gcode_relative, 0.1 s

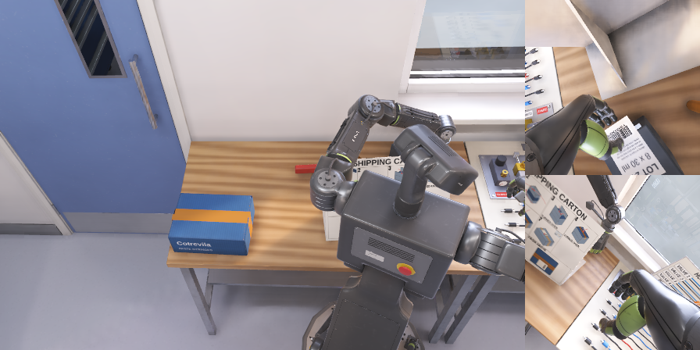R 333 -271 1088, -1 0 -100, 82 57 -1, 50, tips 15 14 124, 21 80 126, 4 79 126, -12 80 122, -28 82 109. L 523 37 904, 41 43 -81, 55 59 59, 32, tips 15 -24 124, 21 -70 125, 4 -71 125, -12 -71 122, -27 -73 109. Base. Camera -715 -76 2331, 51 34 -79, 48 -88 -7

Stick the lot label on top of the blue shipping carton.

T2 G91 G1 X3.3 Y3.7 Z-0.5 A0.0 B0.0 C0.0 S32.0
